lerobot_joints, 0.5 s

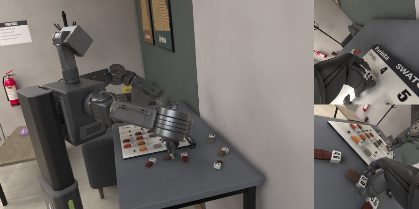R joints 97 87 -126 128 95 -35 -38, 348 -253 11, 0 0 -100, 38 92 0, 38, tips 13 13 104, 20 64 105, 5 65 105, -8 34 56, -18 33 50. L joints 98 -2 -128 70 82 -80 132, 579 35 27, 0 0 -100, -54 -84 0, 22, tips 15 -19 105, 20 -55 105, 2 -53 105, -9 -36 47, -18 -35 43. Torso joints 734. Base. Camera -353 -1023 602, 61 73 -31, 74 -66 -11
{"right_j1.pos": 96.7, "right_j2.pos": 86.6, "right_j3.pos": -125.7, "right_j4.pos": 128.2, "right_j5.pos": 95.0, "right_j6.pos": -34.7, "right_j7.pos": -38.0, "right_grip.pos": 48, "right_thumb_x.pos": 12.6, "right_thumb_y.pos": 13.4, "right_thumb_z.pos": 104.3, "right_index_x.pos": 19.7, "right_index_y.pos": 63.9, "right_index_z.pos": 105.0, "right_middle_x.pos": 5.2, "right_middle_y.pos": 64.7, "right_middle_z.pos": 105.3, "right_ring_x.pos": -8.1, "right_ring_y.pos": 33.8, "right_ring_z.pos": 55.6, "right_little_x.pos": -17.7, "right_little_y.pos": 32.8, "right_little_z.pos": 49.8, "left_j1.pos": 98.5, "left_j2.pos": -2.4, "left_j3.pos": -128.2, "left_j4.pos": 70.5, "left_j5.pos": 82.1, "left_j6.pos": -80.4, "left_j7.pos": 132.1, "left_grip.pos": 27, "left_thumb_x.pos": 15.1, "left_thumb_y.pos": -19.4, "left_thumb_z.pos": 104.6, "left_index_x.pos": 20.4, "left_index_y.pos": -54.9, "left_index_z.pos": 105.0, "left_middle_x.pos": 2.4, "left_middle_y.pos": -52.8, "left_middle_z.pos": 104.7, "left_ring_x.pos": -9.0, "left_ring_y.pos": -35.9, "left_ring_z.pos": 46.6, "left_little_x.pos": -18.3, "left_little_y.pos": -34.8, "left_little_z.pos": 42.6, "t1.pos": 734.0, "forward.pos": 0.0, "left.pos": 0.0, "turn_left.pos": 0.0}

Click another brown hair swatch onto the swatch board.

{"right_j1.pos": 95.8, "right_j2.pos": 85.7, "right_j3.pos": -126.1, "right_j4.pos": 127.4, "right_j5.pos": 94.8, "right_j6.pos": -33.4, "right_j7.pos": -38.2, "right_grip.pos": 29, "right_thumb_x.pos": 12.7, "right_thumb_y.pos": 20.7, "right_thumb_z.pos": 104.4, "right_index_x.pos": 19.6, "right_index_y.pos": 56.3, "right_index_z.pos": 105.0, "right_middle_x.pos": 5.2, "right_middle_y.pos": 55.1, "right_middle_z.pos": 105.3, "right_ring_x.pos": -8.2, "right_ring_y.pos": 34.4, "right_ring_z.pos": 54.8, "right_little_x.pos": -17.5, "right_little_y.pos": 32.8, "right_little_z.pos": 49.8, "left_j1.pos": 94.6, "left_j2.pos": -2.7, "left_j3.pos": -127.3, "left_j4.pos": 67.7, "left_j5.pos": 79.4, "left_j6.pos": -80.6, "left_j7.pos": 132.2, "left_grip.pos": 9, "left_thumb_x.pos": 16.3, "left_thumb_y.pos": -51.4, "left_thumb_z.pos": 92.6, "left_index_x.pos": 18.4, "left_index_y.pos": -41.1, "left_index_z.pos": 100.2, "left_middle_x.pos": 4.7, "left_middle_y.pos": -38.7, "left_middle_z.pos": 98.7, "left_ring_x.pos": -9.2, "left_ring_y.pos": -36.1, "left_ring_z.pos": 46.3, "left_little_x.pos": -17.9, "left_little_y.pos": -34.8, "left_little_z.pos": 42.6, "t1.pos": 733.8, "forward.pos": 0.0, "left.pos": -0.1, "turn_left.pos": 0.0}
